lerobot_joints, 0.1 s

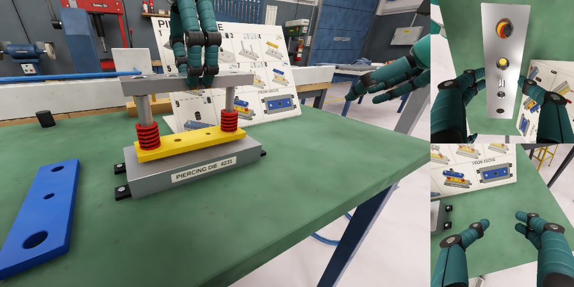R joints 94 83 -93 115 -125 32 -35, 572 -246 974, 67 27 -69, 37 -93 -1, 44, tips 0 -31 146, 12 30 147, -12 30 147. L joints 102 46 -72 91 -82 91 100, 489 74 1015, 1 -2 -100, 84 54 -1, 50, tips 0 33 145, 12 -34 147, -12 -33 147. Torso joints 470. Base. Head 5 28. Camera 200 9 1049, 88 8 -47, 9 -100 0
{"right_j1.pos": 93.6, "right_j2.pos": 83.4, "right_j3.pos": -93.3, "right_j4.pos": 114.9, "right_j5.pos": -125.2, "right_j6.pos": 32.3, "right_j7.pos": -35.1, "right_grip.pos": 35, "right_thumb_x.pos": 0.0, "right_thumb_y.pos": -30.9, "right_thumb_z.pos": 145.6, "right_index_x.pos": 11.5, "right_index_y.pos": 30.4, "right_index_z.pos": 146.8, "right_middle_x.pos": -11.5, "right_middle_y.pos": 30.0, "right_middle_z.pos": 146.7, "left_j1.pos": 101.8, "left_j2.pos": 46.2, "left_j3.pos": -72.0, "left_j4.pos": 91.2, "left_j5.pos": -82.0, "left_j6.pos": 91.5, "left_j7.pos": 99.8, "left_grip.pos": 39, "left_thumb_x.pos": 0.0, "left_thumb_y.pos": 33.1, "left_thumb_z.pos": 145.0, "left_index_x.pos": 11.5, "left_index_y.pos": -33.6, "left_index_z.pos": 146.8, "left_middle_x.pos": -11.5, "left_middle_y.pos": -33.5, "left_middle_z.pos": 147.2, "t1.pos": 470.3, "forward.pos": 0.0, "left.pos": 0.0, "turn_left.pos": 0.0, "pan.pos": 5.4, "tilt.pos": 27.7}

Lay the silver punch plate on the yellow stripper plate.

{"right_j1.pos": 93.4, "right_j2.pos": 83.5, "right_j3.pos": -93.3, "right_j4.pos": 115.0, "right_j5.pos": -125.3, "right_j6.pos": 32.2, "right_j7.pos": -34.9, "right_grip.pos": 35, "right_thumb_x.pos": 0.0, "right_thumb_y.pos": -31.0, "right_thumb_z.pos": 145.5, "right_index_x.pos": 11.5, "right_index_y.pos": 31.3, "right_index_z.pos": 146.8, "right_middle_x.pos": -11.5, "right_middle_y.pos": 30.1, "right_middle_z.pos": 146.6, "left_j1.pos": 101.1, "left_j2.pos": 46.3, "left_j3.pos": -72.2, "left_j4.pos": 90.4, "left_j5.pos": -82.7, "left_j6.pos": 90.9, "left_j7.pos": 98.6, "left_grip.pos": 27, "left_thumb_x.pos": 0.0, "left_thumb_y.pos": 2.9, "left_thumb_z.pos": 134.1, "left_index_x.pos": 11.5, "left_index_y.pos": -8.4, "left_index_z.pos": 140.2, "left_middle_x.pos": -11.5, "left_middle_y.pos": -8.3, "left_middle_z.pos": 140.3, "t1.pos": 470.8, "forward.pos": 0.0, "left.pos": 0.0, "turn_left.pos": 0.0, "pan.pos": 5.4, "tilt.pos": 27.7}
